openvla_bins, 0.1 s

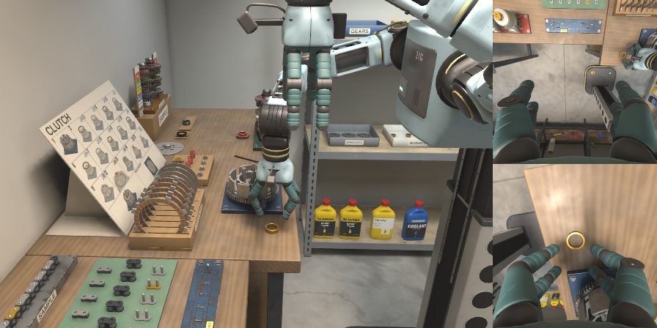R 65 106 995, 0 91 42, -99 -7 16, 43, tips 19 -30 131, 19 29 131, -19 29 131, -19 -29 131. L 80 -83 596, 1 91 42, 3 -42 91, 112, tips 19 66 131, 19 -66 131, -19 -66 131, -19 66 131. Base. Camera 561, 0 -91 -42

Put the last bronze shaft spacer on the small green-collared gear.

127 134 131 128 128 128 99 128 128 128 128 128 128 128 128 128 128 128 128 128 128 128 128 128 128 255 128 128 128 128 128 128 128 128 128 128 128 128 128 128 128
